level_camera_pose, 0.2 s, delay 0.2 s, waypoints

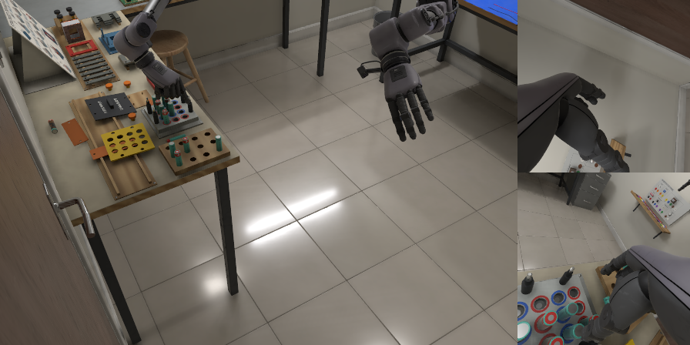R -302 870 1277, 0 100 0, 94 0 -34, 58, tips 15 -2 125, 25 98 127, 5 43 74, -11 40 66, -27 37 59. L 318 652 826, 39 78 -49, 33 39 86, 96, tips 15 12 123, 26 -105 124, 5 -106 125, -16 -106 122, -40 -102 103. Base. Camera 1778, -1 69 73, 100 2 0
R424717569500600500594500466058t500500500i500500500m500500500r500500500l500500500 L580663457539578451533539586096t500500500i500500500m500500500r500500500l500500500 B500500500

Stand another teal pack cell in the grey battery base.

R425717565500600500561500421050t500508500i499496500m500500499 L580663457539578451533538586096
